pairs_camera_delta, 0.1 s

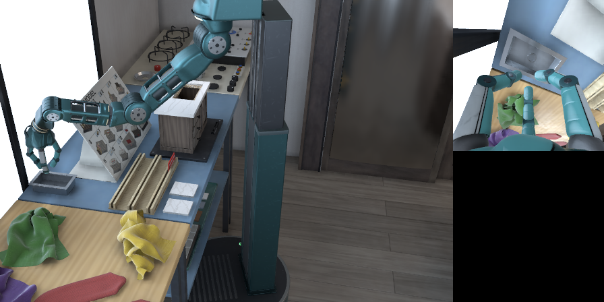R -619 52 1778, 0 84 54, 97 14 -21, 28, tips 0 -22 153, 19 11 152, -19 11 152. Base. Camera 1120, 1 -84 -54

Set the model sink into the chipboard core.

position x=-8 y=+10 z=+27 rotation rx=+0.0 ry=-3.5 rz=-1.4 thumb thumb_x=+0 thumb_y=+1 thumb_z=+0 index index_x=+1 index_y=+0 index_z=+0 middle middle_x=+0 middle_y=+0 middle_z=+0 | base forward=+0 left=+0 turn_left=+0.0
